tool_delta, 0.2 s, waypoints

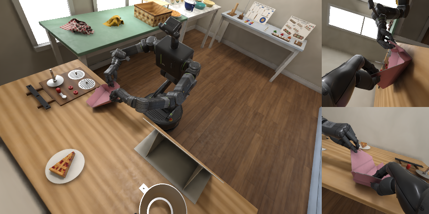R -197 786 831, 18 86 -48, -63 -28 -73, 0, tips 16 42 123, 24 52 126, 7 53 124, -10 42 57, -22 41 51. L -164 741 661, -75 67 3, 41 49 -77, 0, tips 15 -39 123, 24 -50 126, 4 -49 124, -10 -43 56, -22 -42 50. Base. Camera 1676, 14 75 65, 98 -18 0

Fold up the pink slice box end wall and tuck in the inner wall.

R501519501518500509501t506539475i493477488m498482489r499501499l500500500 L501500500498500501501t504461477i491527484m501510494r500500500l500500500 B499500500
